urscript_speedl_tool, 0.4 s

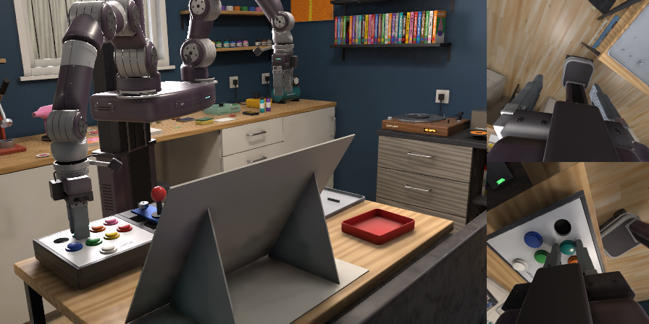R -358 384 938, 0 100 0, -55 0 84, 32. L 131 176 1622, 0 100 0, -39 0 -92, 94. Base. Camera 1263, -1 25 97, 100 3 0

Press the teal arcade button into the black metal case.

speedl(in_tool([0.000, 0.002, -0.001, 0.00, 0.01, 0.00]), a=5) # right
rq_move(128) # right
speedl(in_tool([-0.001, -0.001, 0.000, 0.00, 0.00, 0.00]), a=5) # left
rq_move(0) # left
set_base([0.000, 0.000, 0.000])
